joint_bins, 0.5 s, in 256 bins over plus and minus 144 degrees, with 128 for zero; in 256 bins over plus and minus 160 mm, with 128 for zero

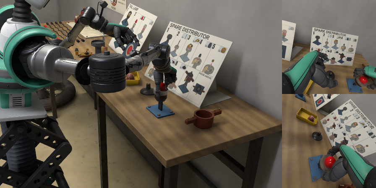R joints 115 69 -111 111 97 -48 -6, 507 -214 95, 0 -2 -100, 71 70 -2, 65, tips 15 6 124, 24 87 125, 6 87 125, -10 41 66, -21 39 60. L joints 51 33 -35 133 34 -86 96, 484 16 219, 24 -71 -67, -95 -32 0, 49, tips 15 -3 125, 15 -90 126, 6 -43 74, -10 -41 66, -22 -39 60. Torso joints 236. Base. Camera -123 -1239 646, 42 80 -43, 89 -46 1

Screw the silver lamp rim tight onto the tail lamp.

118 116 138 105 153 103 70 173 128 128 128 128 128 128 128 128 128 128 128 128 128 128 128 128 128 128 128 128 128 128 129 128 128 128 128 128 128 128 128 128 128 128 128 128 128 128 128 128 128 128
